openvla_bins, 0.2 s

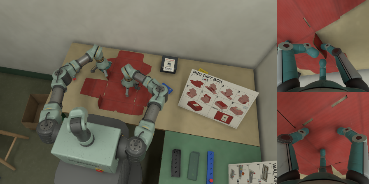R -69 -21 1590, -2 48 88, -95 27 -17, 85, tips 0 -50 146, 44 25 146, -44 25 146. L -240 -147 1612, 14 50 85, -97 -11 22, 10, tips 0 1 147, 17 -9 109, -17 -10 108. Base. Camera 2163, 0 -48 -88

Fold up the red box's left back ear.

128 128 128 128 128 128 150 128 128 128 128 128 128 128 128 128 150 134 129 125 148 117 17 128 128 128 128 128 128 128 128 128 128 128 128
